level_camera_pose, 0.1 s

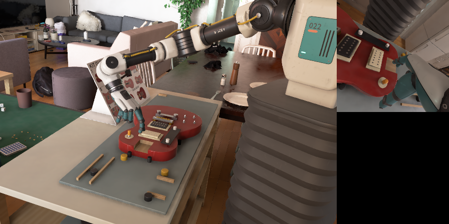R -106 499 1003, 0 100 0, 84 0 -54, 96, tips 15 -12 123, 24 106 124, 6 105 126, -10 40 66, -21 39 59. Base. Camera 604, 3 40 92, 100 -9 0
R474625501500600500584500446096t500500500i500500500m500500500r500500500l500500500 B500500500

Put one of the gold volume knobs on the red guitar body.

R473625499500600500583500444087t500511501i500488501m500489500
